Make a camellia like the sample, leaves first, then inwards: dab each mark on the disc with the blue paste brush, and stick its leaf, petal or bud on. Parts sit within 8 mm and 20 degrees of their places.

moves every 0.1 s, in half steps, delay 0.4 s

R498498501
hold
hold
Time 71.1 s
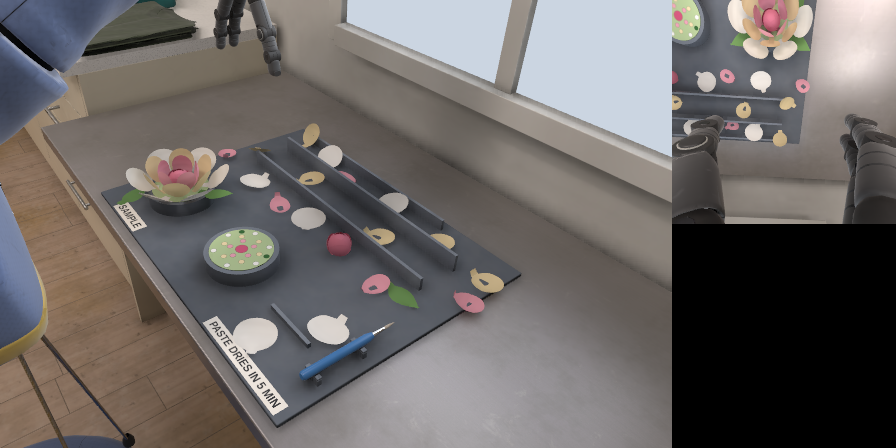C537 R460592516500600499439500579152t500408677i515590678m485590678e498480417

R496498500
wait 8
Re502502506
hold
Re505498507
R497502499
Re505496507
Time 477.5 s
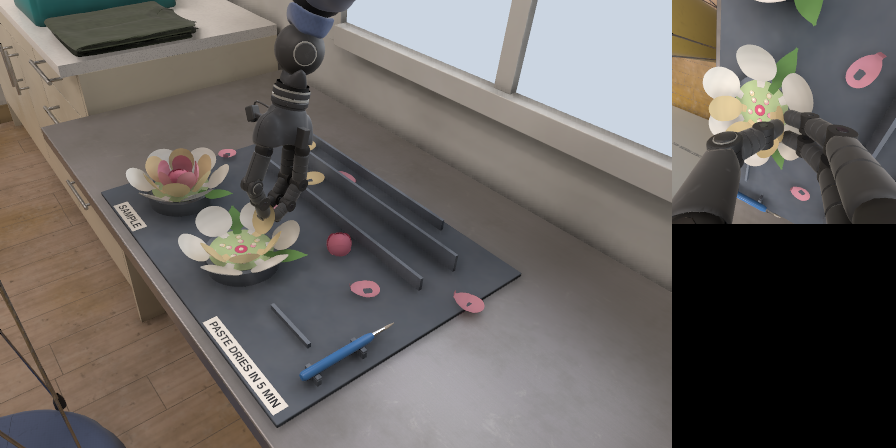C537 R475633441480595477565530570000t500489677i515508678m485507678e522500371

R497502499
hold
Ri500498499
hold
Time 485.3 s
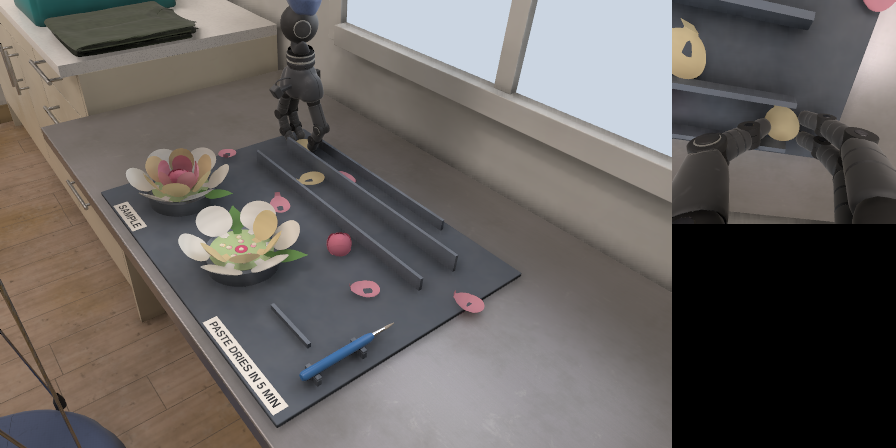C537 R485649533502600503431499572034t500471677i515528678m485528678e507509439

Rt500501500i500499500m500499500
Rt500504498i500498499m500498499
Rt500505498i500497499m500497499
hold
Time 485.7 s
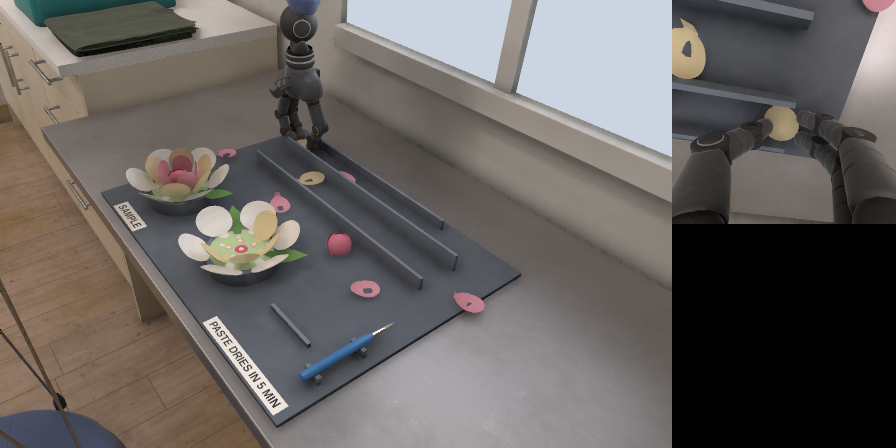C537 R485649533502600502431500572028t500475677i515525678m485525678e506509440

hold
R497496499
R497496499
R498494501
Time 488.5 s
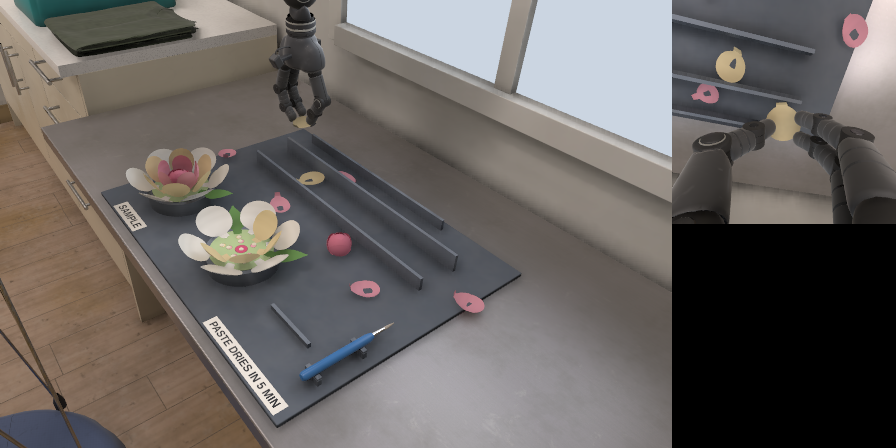C537 R486631528502600503428500569023t500478676i515523678m485523678e513498432

R505494427498484501500
R507494426500484500500
R507496426500486500500e515488436
R507496426498486501500
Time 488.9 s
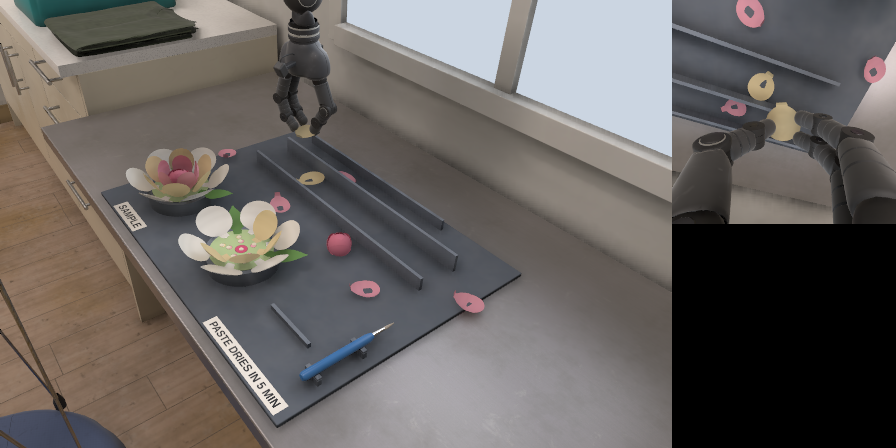C537 R488628512502600502421500561023t500478676i515523678m485523678e518494419

R505496429498486501500
R505498429498486501500
R507500426498486501500
R507500428499486498500
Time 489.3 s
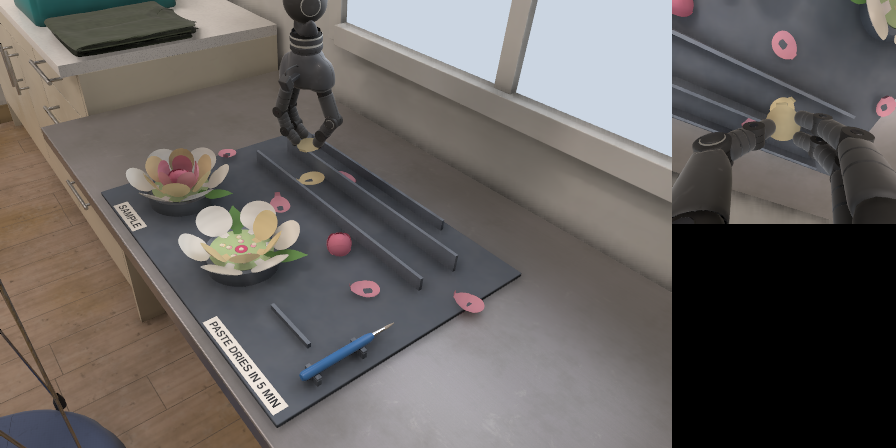C537 R490628497502600503415500552023t500478676i515523678m485523678e522492405

R505500427500484500500
R505500427498484501500e503488434
R507502426498486501500e500490437
R507502428498486501500e499492434
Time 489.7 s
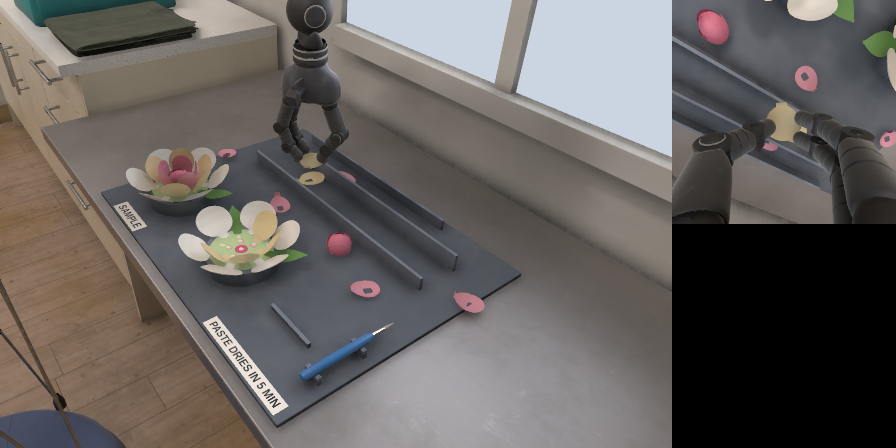C537 R492628479501600502409500542023t500478676i515523678m485523678e524490391

R507502426498486501500e497492430
R507502426500486500500e495490429
R507502426499486498500
R505502429497484499500
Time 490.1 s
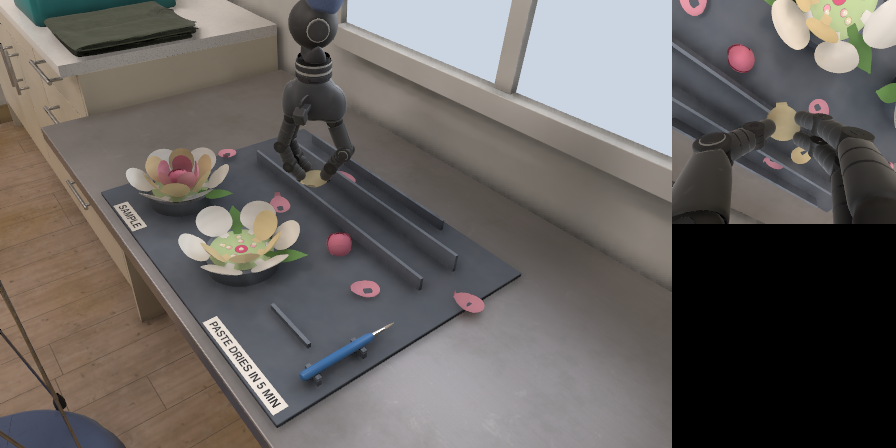C537 R494629464501600501405500531023t500478676i515523678m485523678e525488377

R505504427498484501500
R507506426500486500500
R507506426500486500500
R505506427500486500500
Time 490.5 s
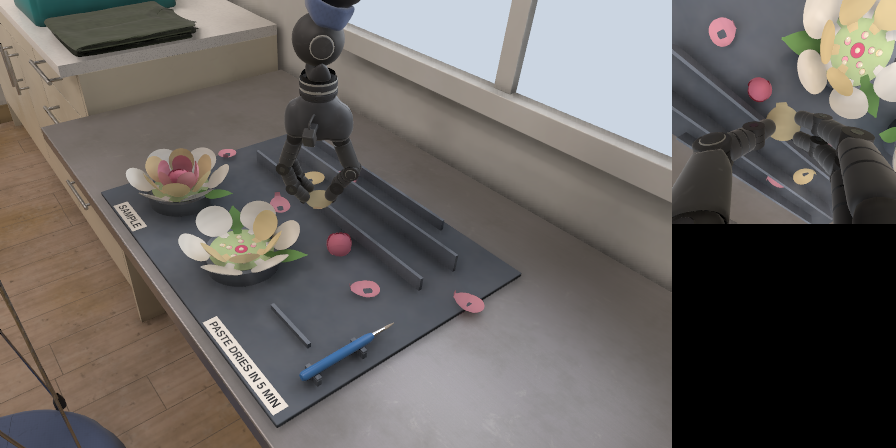C537 R496630448501600501402501521023t500478676i515523678m485523678e524486362

R505508429498486501500
R505510429498486501500
R505510429500486500500
R507510428500484500500
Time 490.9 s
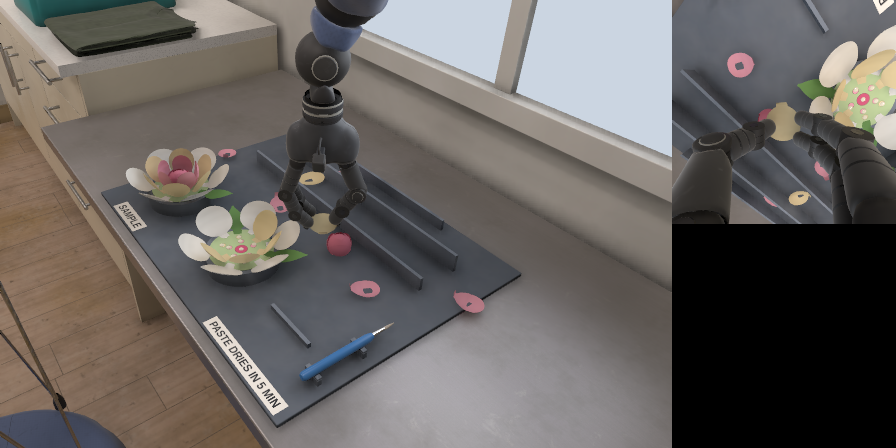C537 R498632433501600501400500510023t500478676i515523678m485523678e521484348

R505512429500484500500
R504516431500486500500
R505518438499488498500
R505520448499490498500
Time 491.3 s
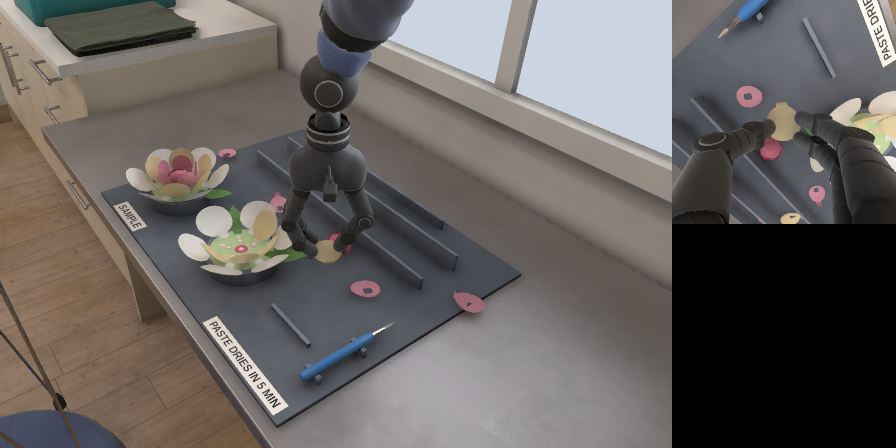C537 R499634420500600500400500501023t500478676i515523678m485523678e517483334

R503520464500494500500
R501516480500496500500
R498510490
R497504497
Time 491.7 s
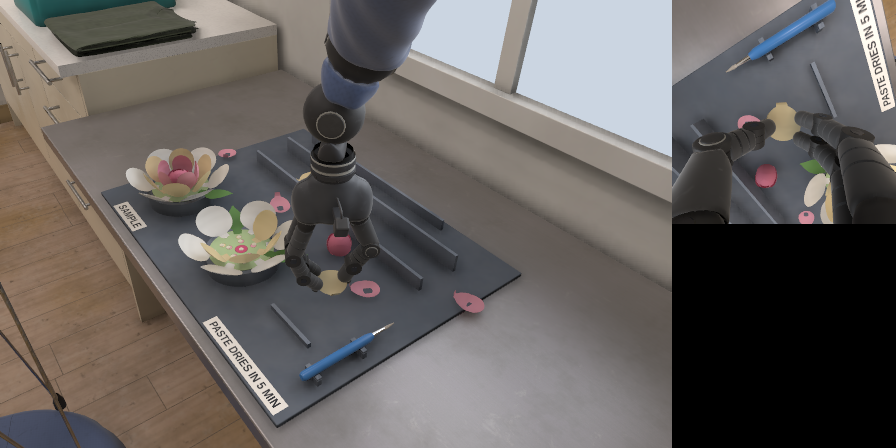C537 R501638405500600500401500490023t500478676i515523678m485523678e513481323

hold
hold
hold
R493508499
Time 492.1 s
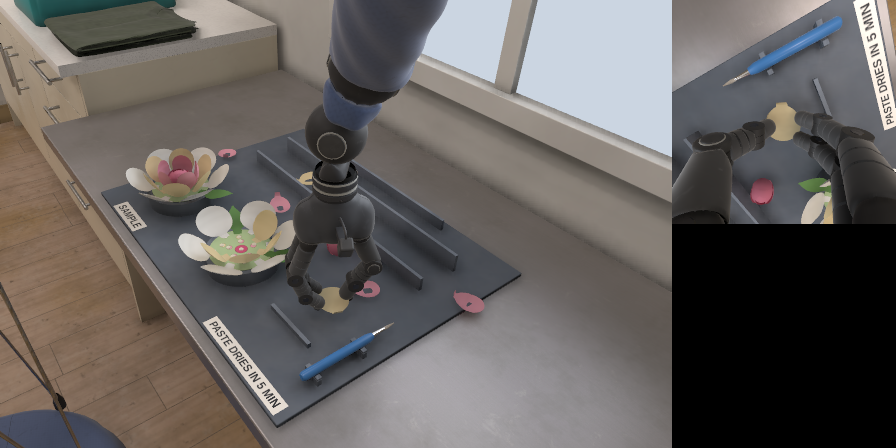C537 R502642400500600500401500486023t500478676i515523678m485523678e512481321

R489520500
R489524500
R494518500
R497512499e506502515
R497508499
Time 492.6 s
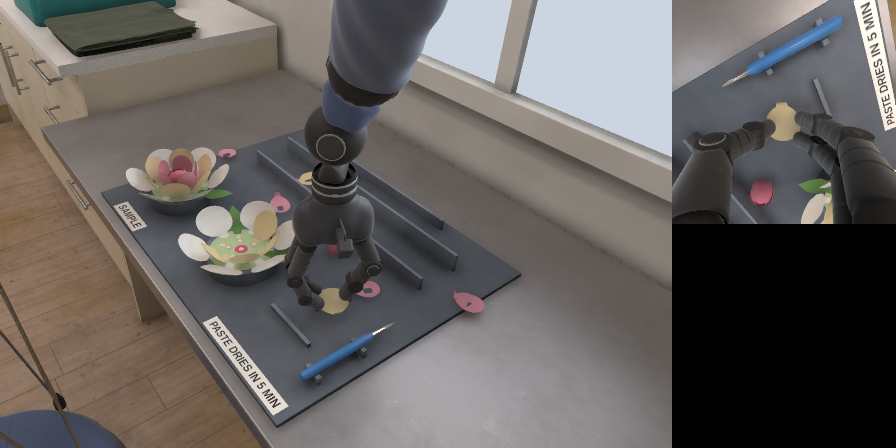C537 R502643400500600500401500486023t500478676i515523678m485523678e513481321

R498502501t500499500i500501500m500501500
Rt500495500i500504500m500503500
Rt500492500i500506500m500505500
Rm500505500
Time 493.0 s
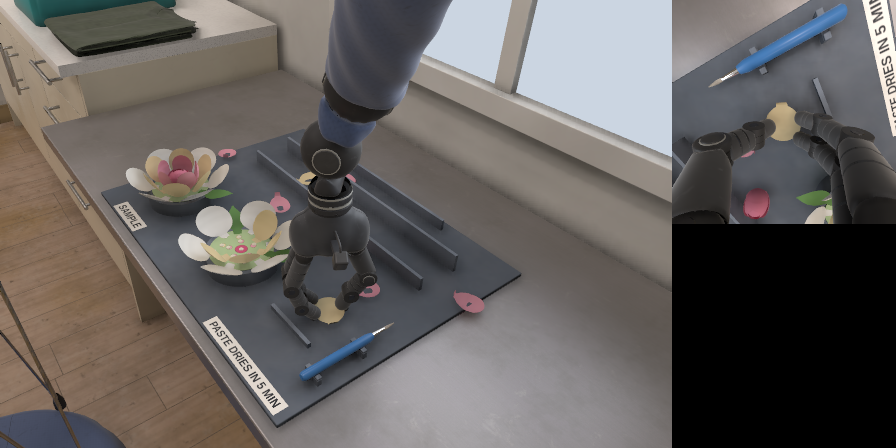C537 R501648400500600500401500486023t500478676i515523678m485523678e514483325

Rt500494500
Rt500493500i500504500m500505500
hold
Rt500498500
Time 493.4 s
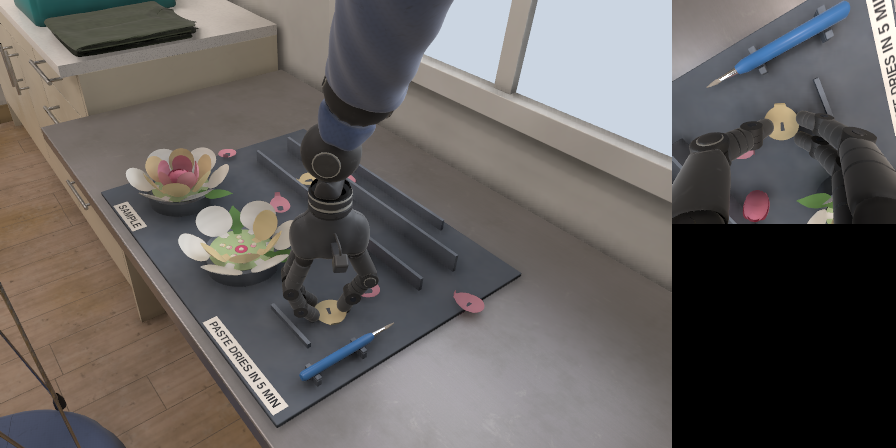C537 R501648400500600500401500486030t500473676i515526678m485526678e514483325

Ri500502500
Rt500502500
hold
hold
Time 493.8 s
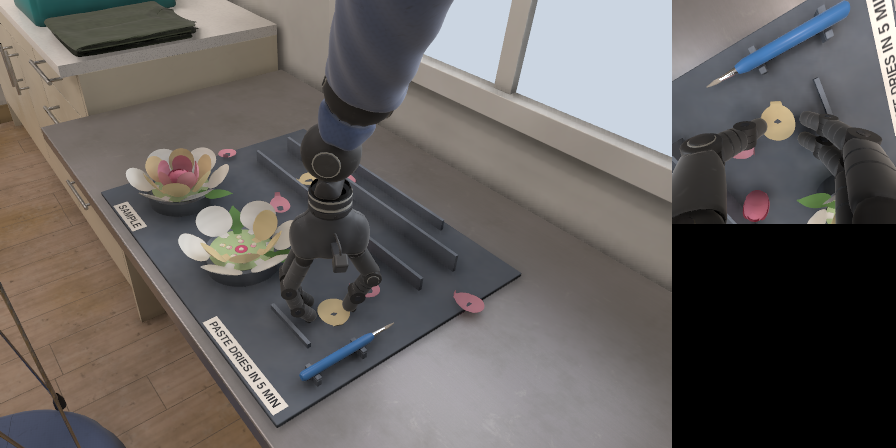C537 R501648400500600500401500486043t500465676i515531678m485531678e514483325

R500488500
R503476501
R503460501
R502452499500504500500t500499500
R500464500500520500500
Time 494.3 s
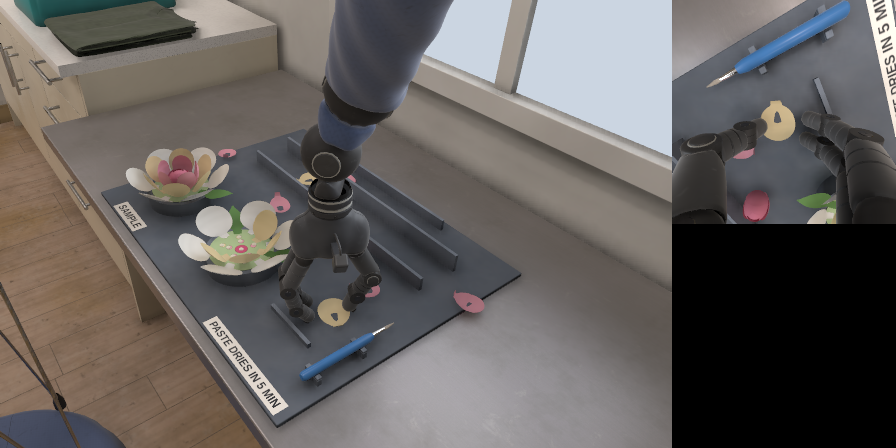C537 R501648400500600500401500486043t500466676i515532678m485532678e514483325

R498484501500538500500i500501500m500501500
R498496501500554500500
R499498503500562500500t500499500m500502500
R499498503500566500500i500501500m500501500
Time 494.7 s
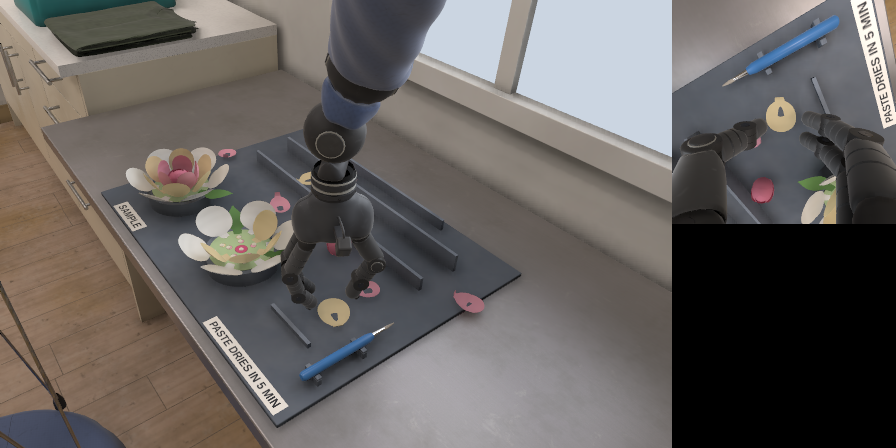C537 R502640400500600500401500489044t500466676i515532678m485532678e512480321

R501496502500566500500t500498500i500502500m500502500
R500498500500566500500
R498498501500566500500t500498500i500502500
R498500501500566500500m500501500
